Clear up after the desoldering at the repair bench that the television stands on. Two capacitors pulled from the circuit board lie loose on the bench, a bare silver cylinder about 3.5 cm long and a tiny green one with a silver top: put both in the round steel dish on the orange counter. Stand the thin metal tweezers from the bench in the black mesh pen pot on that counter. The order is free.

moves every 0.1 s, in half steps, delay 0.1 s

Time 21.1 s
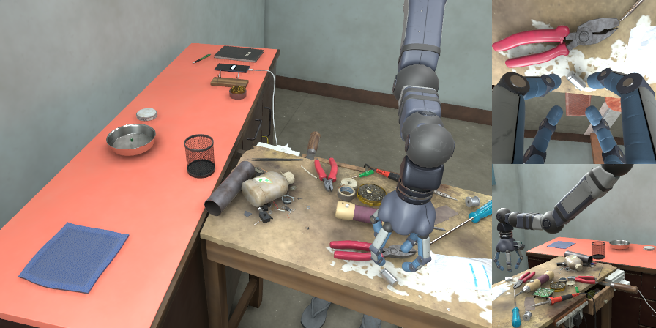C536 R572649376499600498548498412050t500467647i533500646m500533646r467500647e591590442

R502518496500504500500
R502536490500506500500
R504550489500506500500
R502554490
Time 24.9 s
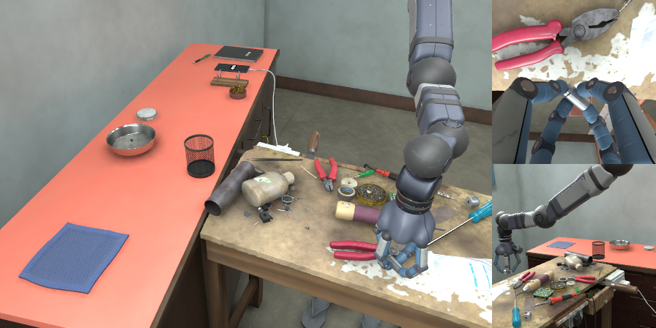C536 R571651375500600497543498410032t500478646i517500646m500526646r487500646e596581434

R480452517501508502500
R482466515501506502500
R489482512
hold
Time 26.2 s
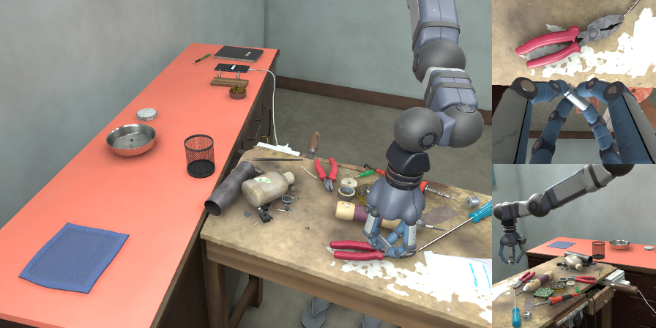C536 R563643379499600497539498408032t500478646i517500646m500526646r487500646e589573432

B500448500
B500441500
B500436500
B500434500
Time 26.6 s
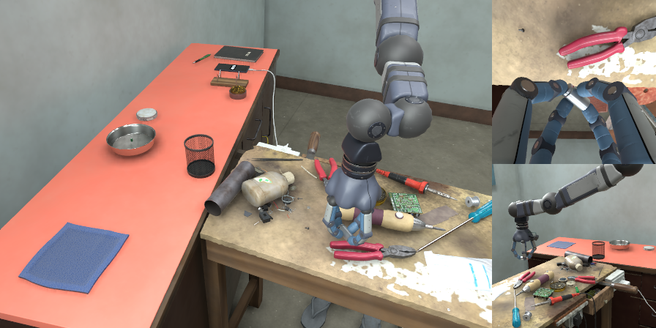C536 R542643389499600498539498408032t500478646i517500646m500526646r487500646e566573442

Ri488501494r512500494 B500434500
B500435500
B500439500
B500445500
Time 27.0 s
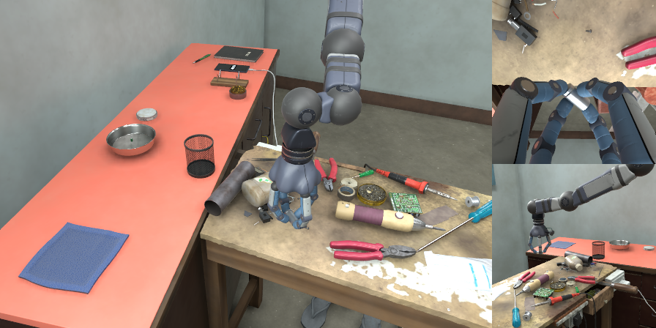C536 R516643400499600497539498408032t500478646i517500646m500526646r487500647e541573453

B500454500
B500464500
B500475500
B500486500
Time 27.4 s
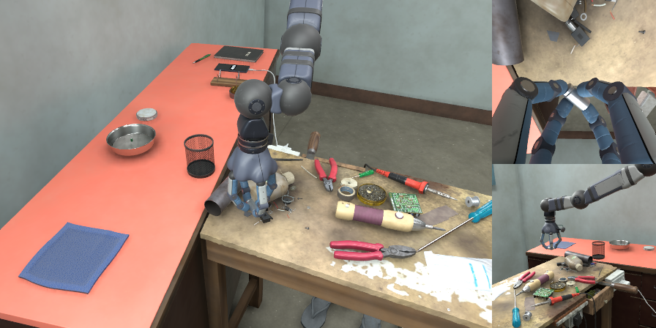C536 R499643407499600497539498408032t500478646i517500646m500526646r487500647e526573459

hold
hold
hold
hold
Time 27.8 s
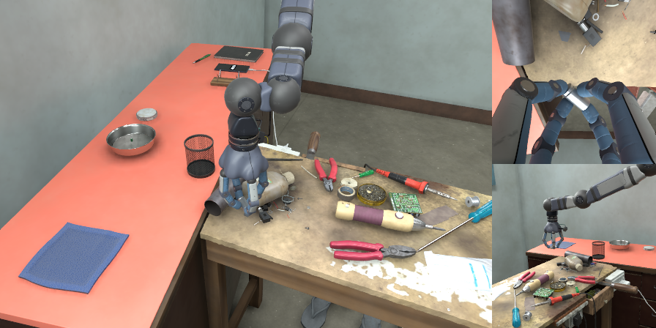C536 R497643408499600497539498408032t500478646i517500646m500526646r487500647e525573459

hold
hold
R500498500
R500490500e500490500
R500474500e500474500
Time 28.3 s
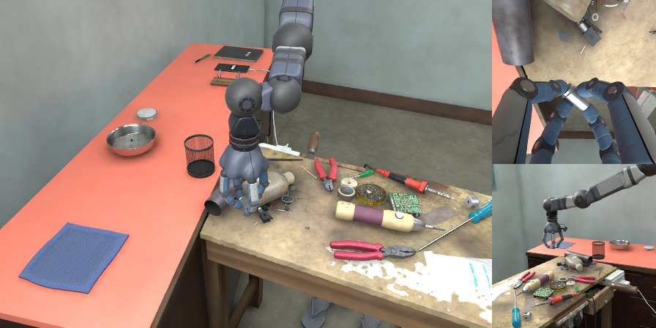C536 R497642408499600498539498408032t500478646i517500646m500526646r487500647e525572459

R500462500e500462500
R500460500e500460500
R500470500e501470502
hold
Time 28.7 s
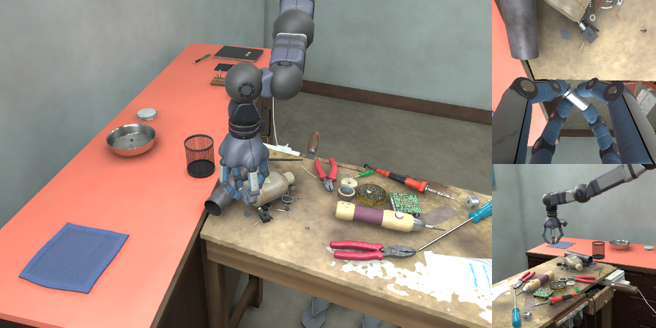C536 R497634408499600497539498408032t500478646i517500646m500526646r487500647e525564459

hold
hold
Rt500508496r511500494
hold
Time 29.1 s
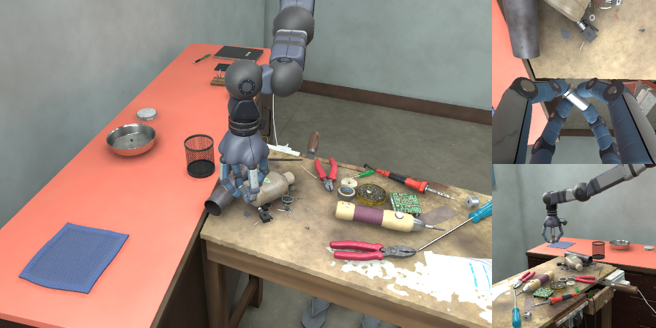C536 R497634408499600497539498408032t500478646i517500646m500526646r487500647e525564459

R497500503
R478500511500504500500
R456502522500510500500
R429504536500516500500
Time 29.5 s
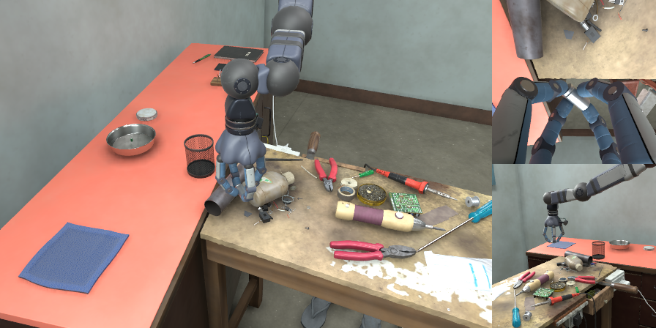C536 R492634410499600497535498407031t500478646i517500646m500526646r487500646e522564460

R412506545502518499500
R402506551503520500500
R402506554503522500500
R406506559500522500500
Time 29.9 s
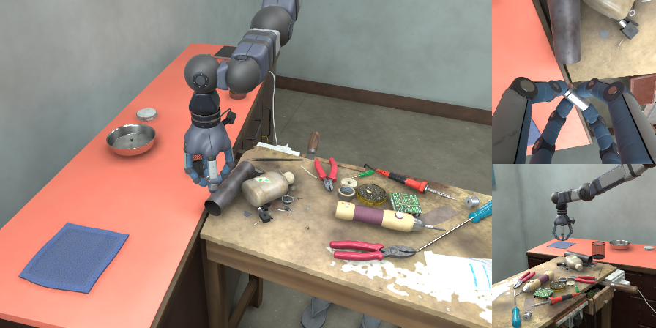C536 R473635420499600499521499402031t500478646i517500646m500526646r487500646e510565464

R407508563500522500500
R410508568501522502500
R415508569501520502500
R418508574500520500500
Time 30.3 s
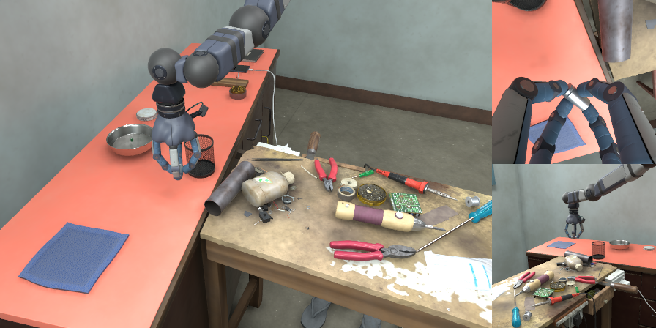C536 R454637435499600499506499400031t500478646i517500646m500526646r487500646e498566471

R419510578502522499500
R424510580502522499500
R427510585501520502500
R430510588501520502500
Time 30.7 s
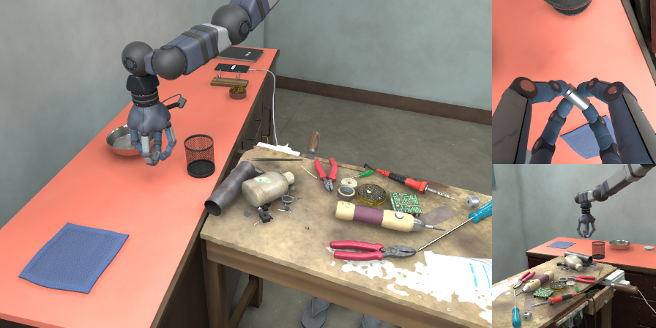C536 R437639452499600500490500400031t500478646i517500646m500526646r487500646e488568480

R434510589500522500500
R438512591500522500500
R442514593501522502500i489500495m499488495
R448514596501522502500
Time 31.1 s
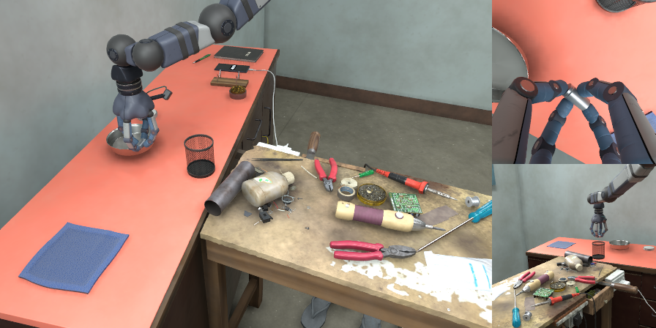C536 R425641469500600500476500403031t500478646i517500646m500526646r487500646e481570489

R450514599498520501500
R453520600498520501500
R461526593500518503500
R473532564500512503500
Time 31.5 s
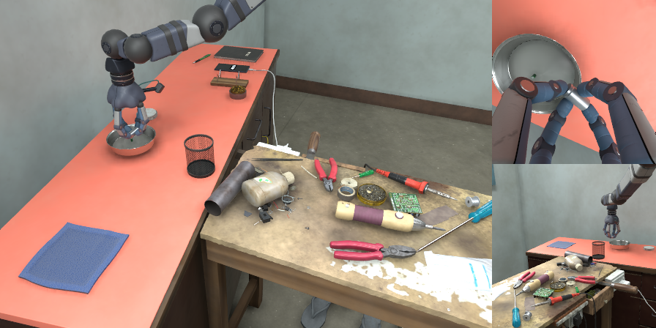C536 R414646493499600500460499408031t500478646i517500646m500526646r487500646e475575505

R486538536
R491542521501502502500
R494542518
R496542511
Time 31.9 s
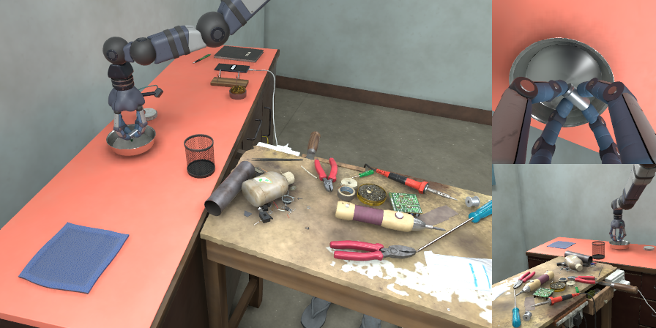C536 R411654499498600501458500409031t500478646i517500646m500526646r487500646e476581514

R501540504
R502522499497500500500
R502508499
hold
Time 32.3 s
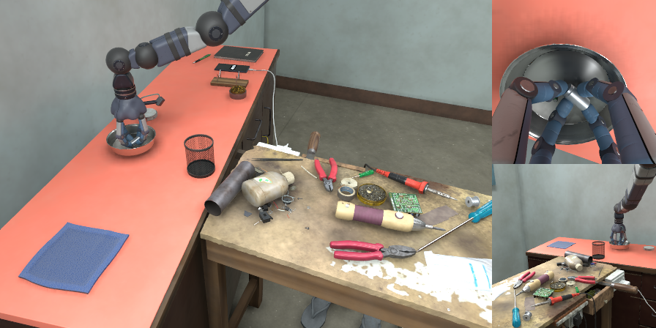C536 R412660500498600500458499409031t500478646i517500646m500526646r487500646e476581517

hold
R500502500t500506497i491500496m500490496r508500496
R498504501t500502499i497500499m500497499r503500499
Rt500499500i501500500m500501500r499500500
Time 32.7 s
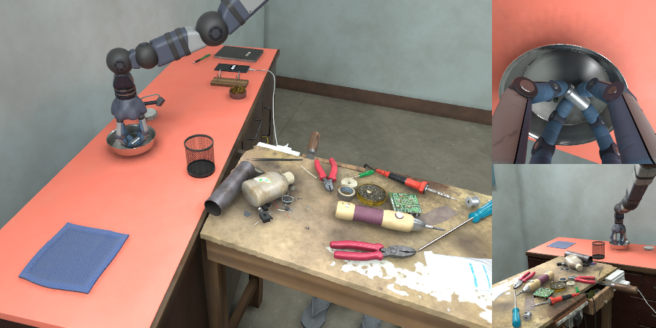C536 R412660500498600500458499409032t500478646i517500646m500526646r487500647e475581517

hold
Rt500499500i501500500m500501500
R500498500r499500500
R500482500t500497500i503500500m500503500r497500500
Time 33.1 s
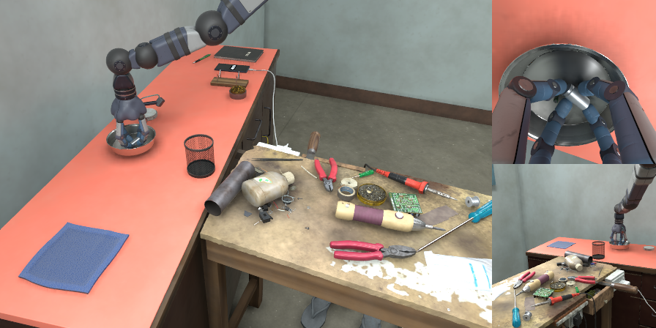C536 R412660500498600500458499409036t500476646i518500647m500528646r485500647e475581517

R502462499t500493500i509500500m500507500r491500500
R507440496t500492501i512500500m500508501r487500500
R516426497t500495501m500505501r486500500
R531424497t500499500m500502500
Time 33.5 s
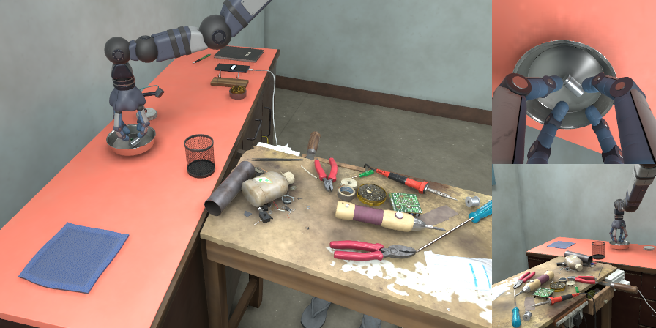C536 R413649499498600499458499409050t500469647i528500647m500535647r474500647e479585518

R543432495m500499500r495500500
R542450494m500498500
R530468496m500498500
R514484498m500497500
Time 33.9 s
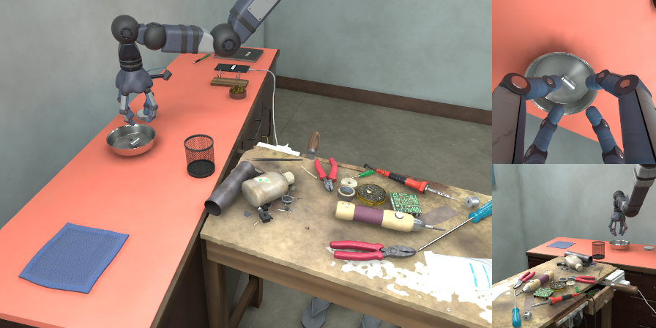C536 R421637498498600500458499409048t500469646i531500647m500533647r469500647e484590518

hold
R500500500
hold
Ri501500500r499500500
Rt500492503i512500503m500508502r488500503
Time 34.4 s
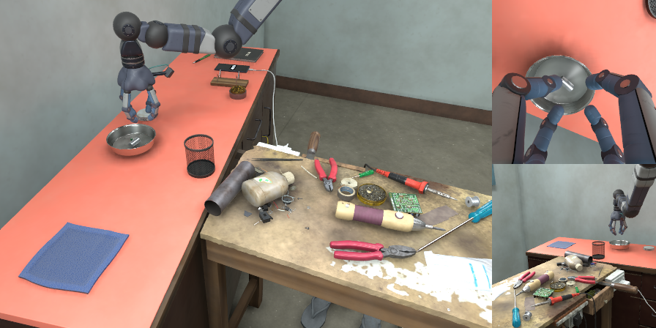C536 R422637498498600500458499409046t500469646i531500647m500531647r469500647e485590518

Rt500474506i539500504m500525505r461500504
Rt500457503i563500494m500543503r437500494
Rt500458498i568500481m500546498r432500481
Rt500472495i548500479m500532495r452500479
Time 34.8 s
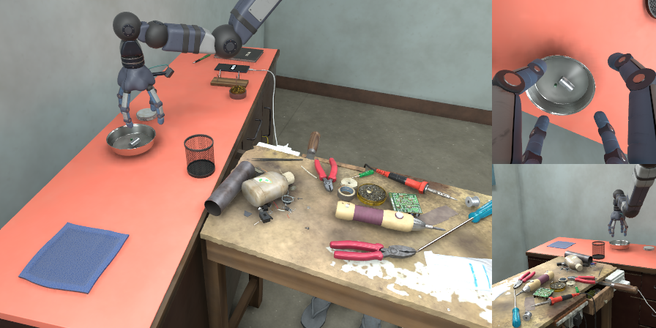C536 R422637498498600500458499409124t500429651i588500645m500570651r412500646e485590518

Rt500484495
Ri510500492r490500492
Rt500496499
Rt500499500
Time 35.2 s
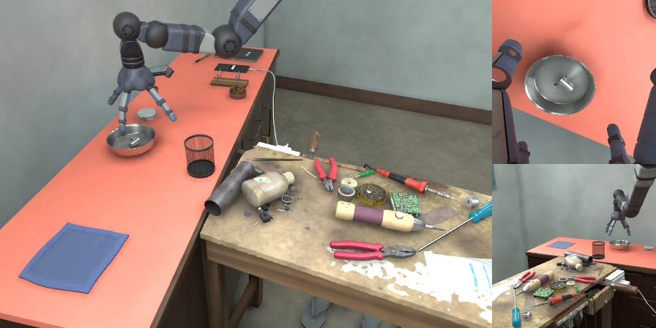C536 R422637498498600500458499409150t500413646i613500630m500585647r387500630e485590518

Rt500502501
R513500497498498504500t500508501m500497500
R536502493496494508500t500511500m500493500
R568504490494488515500t500511500m500491500
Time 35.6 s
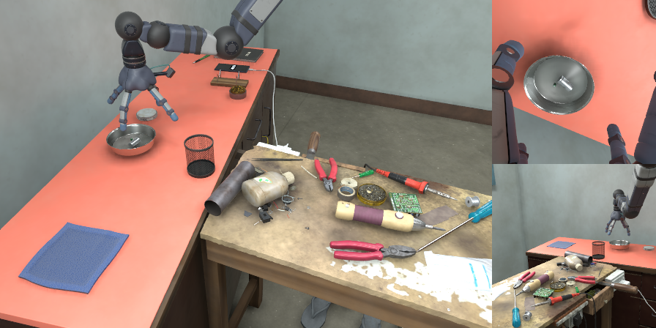C536 R425637498495600498459497409145t500421647i614500629m500582647r386500629e489594518

R592504488492484522500t500509499m500490499
R607504488492482522500t500507499m500490499
R615504487494482518500t500505500m500490500
R612502484495480512500t500505500m500490500
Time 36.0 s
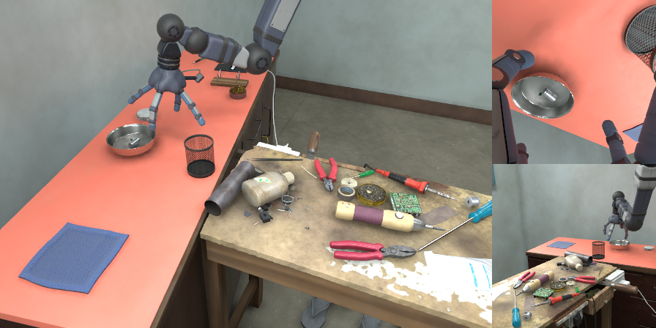C536 R446637495480598492472487405122t500431646i614500629m500569647r386500629e512607523

R612504484495480509500t500506500m500489500
R608506485495480507500t500507500m500488500
R605506488497482503500t500507500m500488500
R596508487497484500500t500507500m500488500
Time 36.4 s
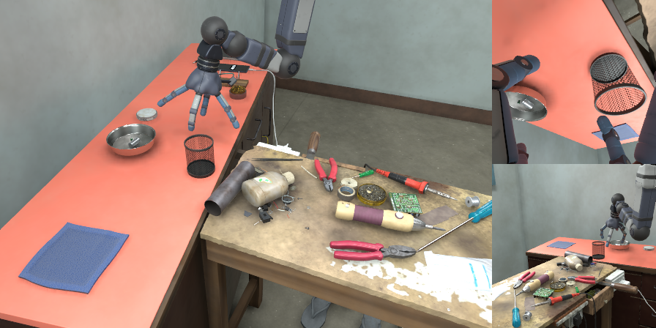C536 R469638491476596486487483402101t500439647i614500629m500556647r386500629e532611531

R589512488497486497500t500507500m500488500
R582514489499488493500t500507500m500488496
R576514488501488492500t500508500m500488492
R569516489502490490500t500508500m500489489
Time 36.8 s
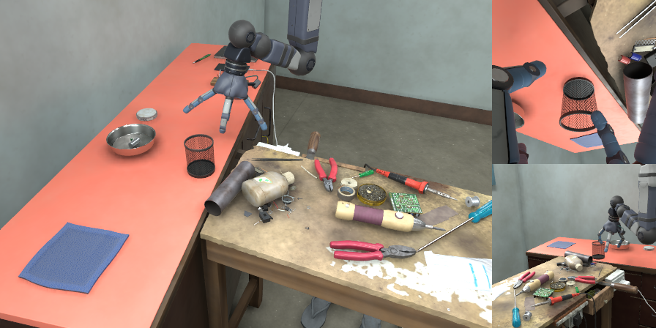C536 R485640489480597484495482402080t500446647i614500629m500543645r386500629e541612537

R568516490502492490500t500509499m500490490
R565516490502492490500t500510495m500490493
R565516490502492490500t500511491m500489497
R565516490504492492500t500511488m500490499
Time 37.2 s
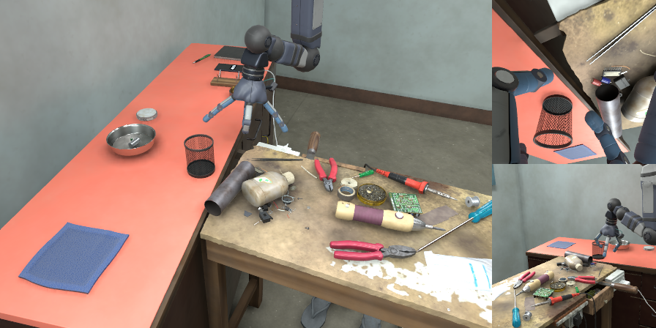C536 R501644487488598485500485401052t500460642i614500629m500528633r386500629e546611544

R565516490504492492500t500511491m500490500
R566518491504492492500t500510495m500494500
R565516490504492492500t500507498m500495499
R565516490505492493500t500505499
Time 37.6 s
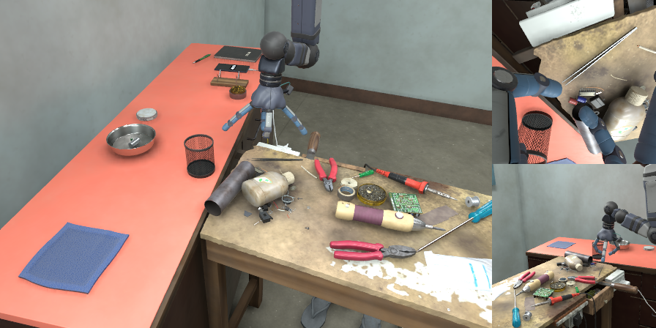C536 R515648485494599488505488401030t500473633i614500629m500519633r386500629e545610549

R565516490505492493500t500504500m500498500
R566516491505492493500t500504500m500499500
R566516489505492493500t500506500
R559514489506492495500t500505500
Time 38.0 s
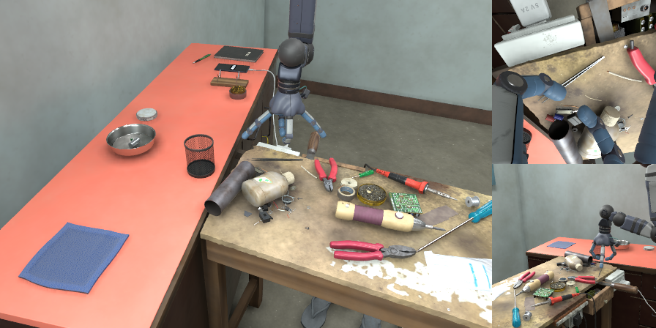C536 R530651483498600491511492401023t500478633i614500629m500517633r386500629e541610551

R550512492505494496500t500505500
R535508494503496497500t500501499i499500501m500496498r501500501
Rt500501500i501500500m500499500r499500500
Rt500501500
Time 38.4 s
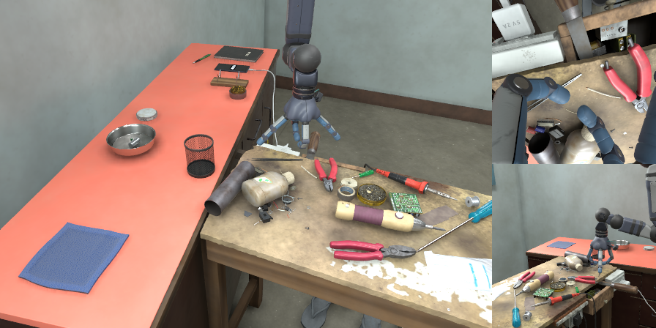C536 R537653482499600494514494401017t500482632i614500629m500515632r386500629e539610549

Rm500502501
R500500500
R499512498502498499500
R497530500504498499500
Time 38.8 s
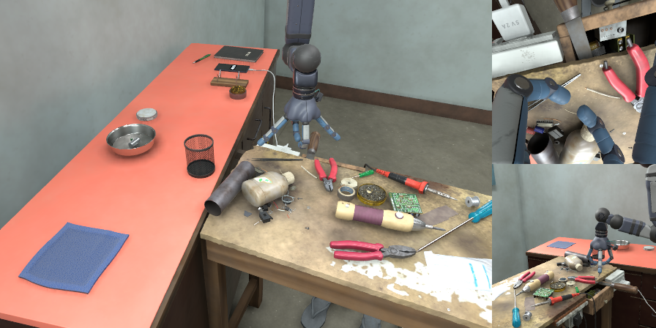C536 R537654482500600494514495401018t500483632i613500630m500517633r386500630e539610549

R497546500507498499500
R499558498508498501500
R497554497506498500500
R499542498
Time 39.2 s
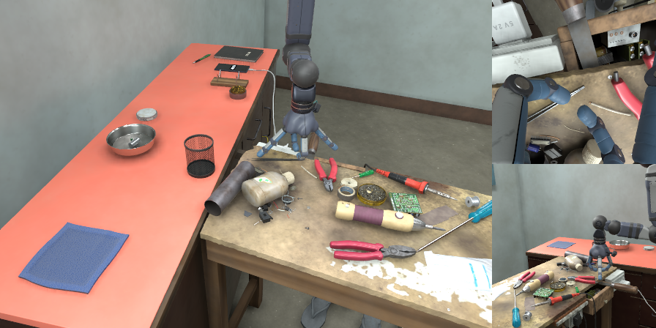C536 R536665481500600500516500401018t500483632i613500630m500517633r386500630e539611548

R498526501
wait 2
Rr499500499
Rt500503501m500497501
Rt500504501m500496501
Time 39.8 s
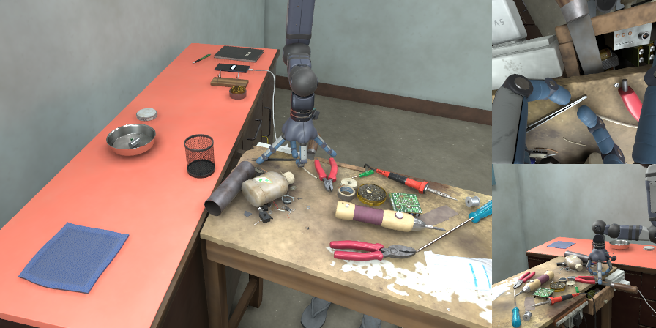C536 R536668481500600500516500401017t500484632i613500630m500517632r387500630e539611548

Rt500504500m500495500
Rt500504500m500495500
Rt500504500m500495500
R501502502t500504501m500496501
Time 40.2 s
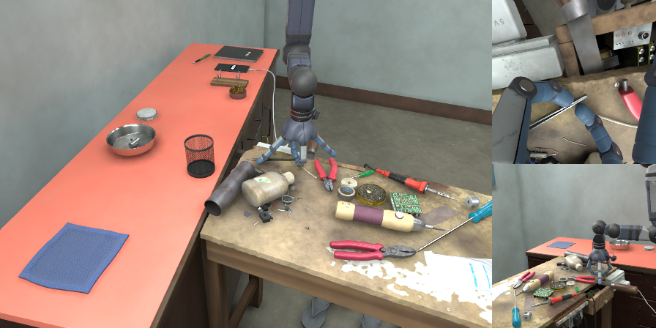C536 R536668481500600499516499401006t500489632i613500630m500511632r387500631e539611548

Rt500504501m500496501
Rt500504501m500496501
Rt500501498i501500499m500497497r499500499
Rt500502497i498500501m500494495r501500501
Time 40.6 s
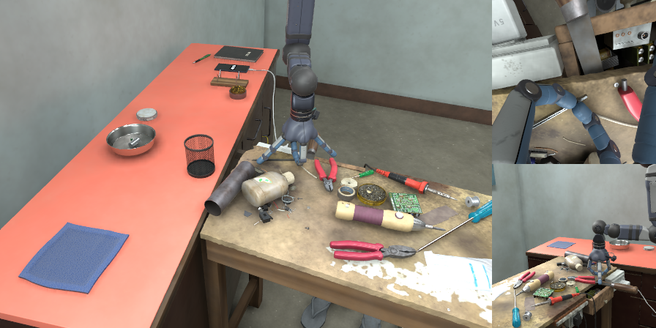C536 R536668481500600499516499401000t500493633i613500630m500508633r387500631e539611548

R500498503i497500503r503500503
R500486503t500504498i497500503m500494497r504500503
R500474500t500505498i498500501m500494497r504500503
R499464498t500505497i498500502m500493496r503500503
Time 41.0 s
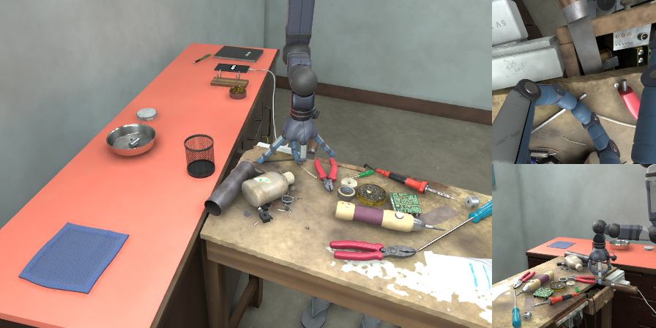C536 R536666482500600500516500401000t500493632i609500634m500506631r391500634e539611548

R496448498496502501500t500505496i498500501m500492494r505500504
R492432499490506501500t500506496m500491494
R483430501486508502500t500506495i499500501m500490493r502500502
R475438498481512503500t500507495i494500504m500489492
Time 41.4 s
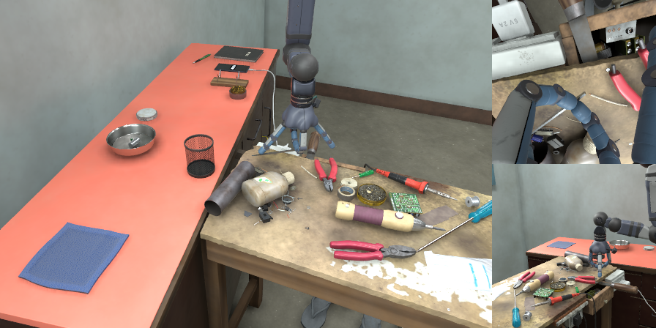C536 R535654481500600494513494401000t500493632i606500636m500507632r396500638e540610549

R475452498483512501500t500508494m500488491r501500500
R482466500486510502500i496500502
R489480499t500509493i496500502m500487490r504500503
Ri495500503m500486489r507500504
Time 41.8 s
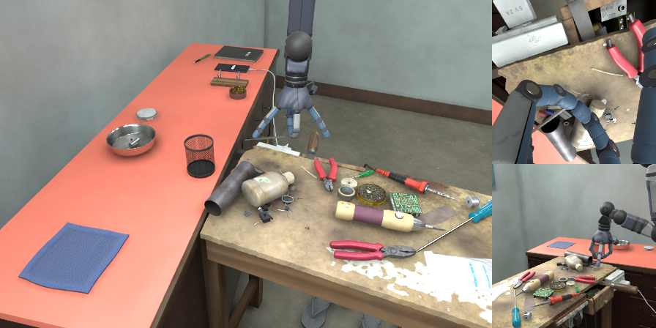C536 R531645481498599484506484402000t500493632i600500640m500507632r397500638e541610552

R500498497498500501500i493500504
Rr503500502
Rr504500502
hold
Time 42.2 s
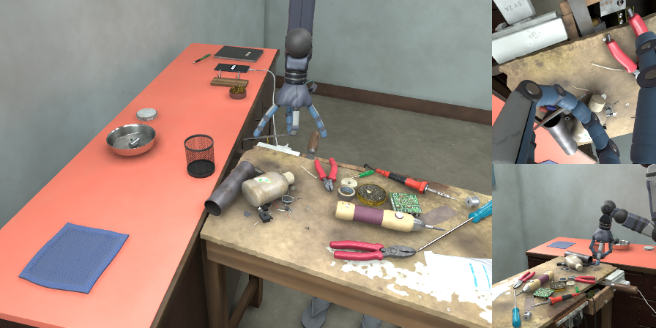C536 R530644481497598482506482402000t500494632i594500644m500507632r402500642e541610552

Ri498500501r502500501
R498500501497502500500r502500501
R493496501490506501500
R487490500480512501500
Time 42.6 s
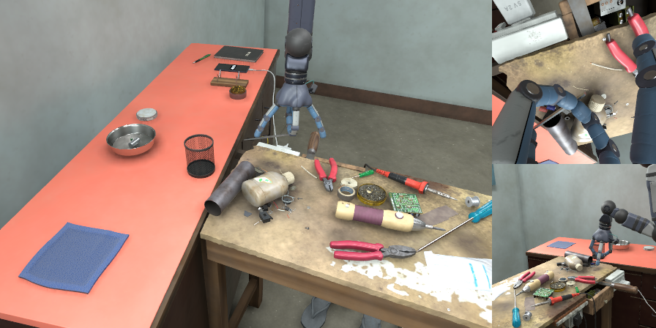C536 R530644480497598481505481402000t500494632i592500645m500507632r406500643e542609554

R479482497466520503500
R473478496456526503500
R470474499447528505500
R468470496444532505500
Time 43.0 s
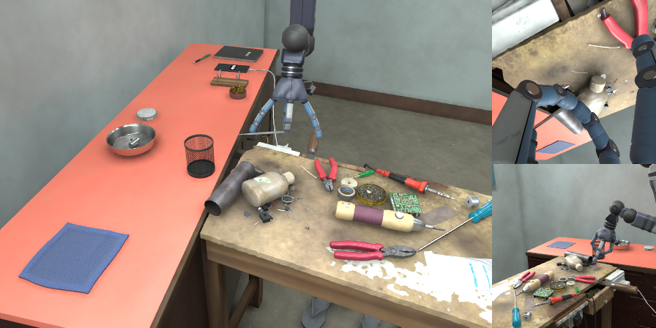C536 R525640479490590457491456411000t500494632i592500645m500507632r406500644e547603571

R462464495446536504500
R455458490448538500500
R447454490452544493500
R437452487457546489500
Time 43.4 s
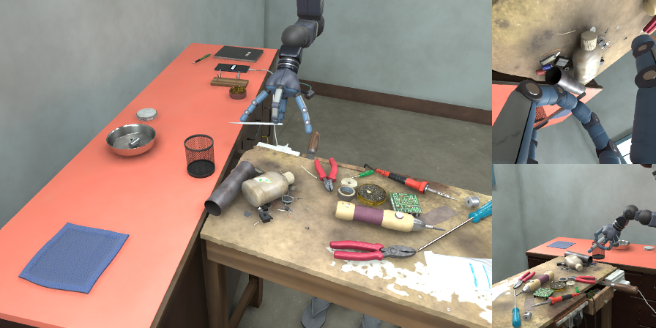C536 R516632477474568432471427438000t500494632i592500645m500507632r406500644e555595583

R436452483459548485500
R433452483460548481500e541510465
R431456483461546478500e520518462
R429458481461544475500e502524456
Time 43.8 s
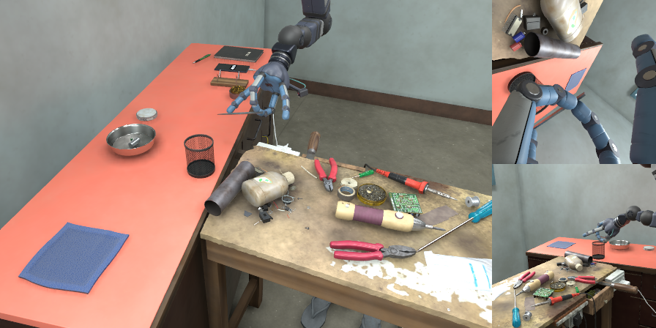C536 R504622474458553426448420471000t500494632i592500645m500507632r406500644e561596579

R428462482464544470500e505532441
R428464482466542466500e507534424
R426470481469542463500e493538414
R426474484472540461500e468538415
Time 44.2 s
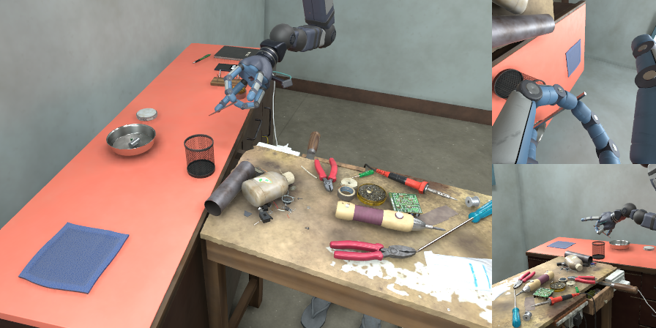C536 R486613470444544430427434517000t500494632i592500645m500507632r406500644e561604562

R428478482477540457500e444538414
R431482483480540454500
R432486481480540454500
R433488483477540457500
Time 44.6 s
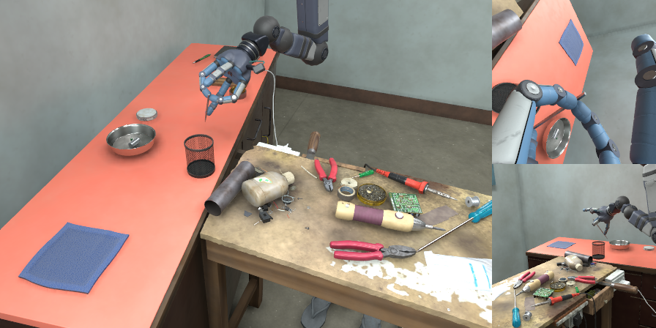C536 R471609466440551439420465549000t500494632i592500645m500507632r406500644e547611544

R436492486476538462500
R443494488477534470500
R457496489482526479500
R472498495488518486500
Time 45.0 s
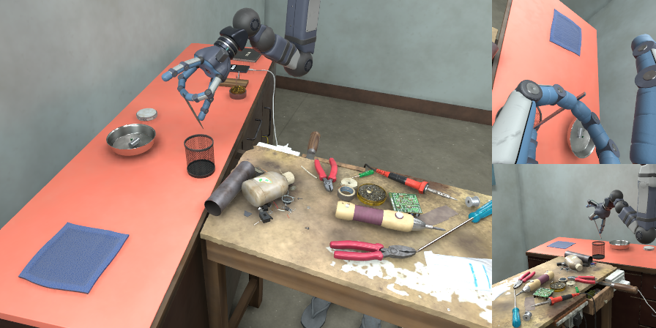C536 R458607463439557445431496572000t500494632i592500645m500507632r406500644e536612532

R486498499
hold
R502500499500500500500
hold
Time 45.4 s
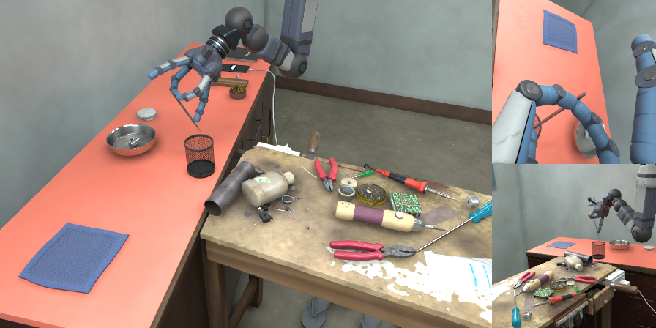C536 R456607463438558446435501576000t500494632i592500645m500507632r406500644e534611531

hold
hold
R500500500
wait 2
R502518499
R502538499
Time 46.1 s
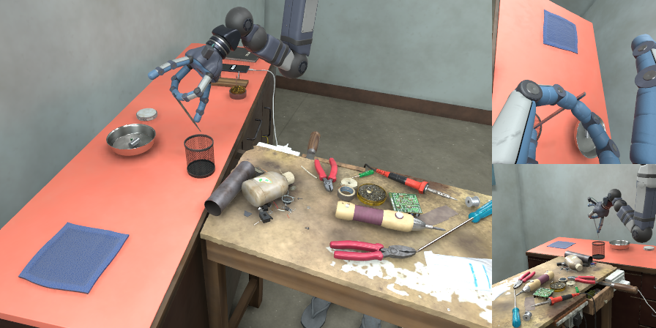C536 R456607462438557446435501576000t500494632i592500645m500507632r406500644e535612532

R500552500503498500500
R499558498
R499558498
R500556500502500499500
